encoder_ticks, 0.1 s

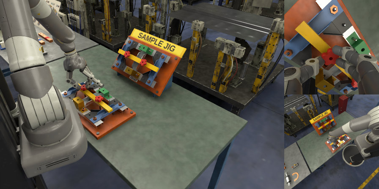R joints -95 32 -28 115 -7 49 78, 253 423 119, 15 -15 -98, 90 -40 20, 25, tips 0 -28 175, 30 10 177, 0 20 178, -30 108 171. Torso joints 837. Base. Camera 105 -615 812, 35 72 -60, 90 -43 1
962,2413,1726,3351,1966,2602,2933,25,0,-28,175,30,10,177,0,20,178,-30,108,171,837,0,0,2048

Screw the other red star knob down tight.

951,2442,1692,3317,2014,2671,3065,10,0,-6,167,30,-7,170,0,1,171,-30,108,170,837,0,0,2048
